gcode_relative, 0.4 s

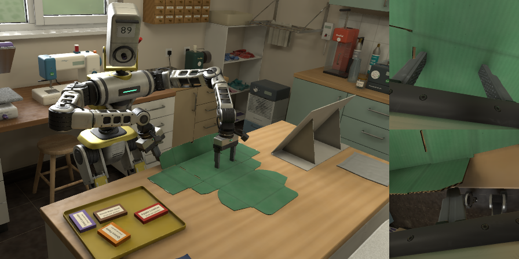R 391 -53 30, 15 37 -92, 8 -93 -37, 0. L 563 171 15, 8 0 -100, 2 -100 0, 90. Base. Camera 1402 -932 756, -63 67 -40, 70 71 8

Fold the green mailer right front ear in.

T1 G91 G1 X48.4 Y-6.2 Z19.8 A0.1 B-2.9 C0.5 S0.0
